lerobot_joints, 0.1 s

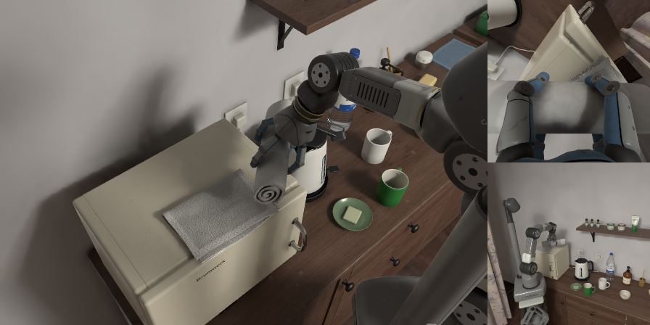R joints -47 17 84 18 64 -93, 282 369 1234, -1 39 -92, -69 66 28, 87, tips 0 -47 127, 40 0 125, 0 54 127, -51 0 127. Torso joints 340. Camera -318 372 1891, 66 7 -75, 10 -100 0
{"j1.pos": -46.6, "j2.pos": 16.8, "j3.pos": 84.1, "j4.pos": 17.7, "j5.pos": 63.6, "j6.pos": -93.2, "grip.pos": 69, "thumb_x.pos": 0.0, "thumb_y.pos": -46.9, "thumb_z.pos": 127.2, "index_x.pos": 40.2, "index_y.pos": 0.0, "index_z.pos": 124.6, "middle_x.pos": 0.0, "middle_y.pos": 53.7, "middle_z.pos": 126.9, "ring_x.pos": -51.4, "ring_y.pos": 0.0, "ring_z.pos": 126.7, "t1.pos": 340.2}

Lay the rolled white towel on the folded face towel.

{"j1.pos": -52.3, "j2.pos": 14.8, "j3.pos": 86.3, "j4.pos": 13.3, "j5.pos": 59.0, "j6.pos": -77.0, "grip.pos": 57, "thumb_x.pos": 1.0, "thumb_y.pos": -46.0, "thumb_z.pos": 127.2, "index_x.pos": 18.2, "index_y.pos": -2.0, "index_z.pos": 119.6, "middle_x.pos": 4.0, "middle_y.pos": 33.7, "middle_z.pos": 126.9, "ring_x.pos": -37.4, "ring_y.pos": -2.0, "ring_z.pos": 126.7, "t1.pos": 340.2}
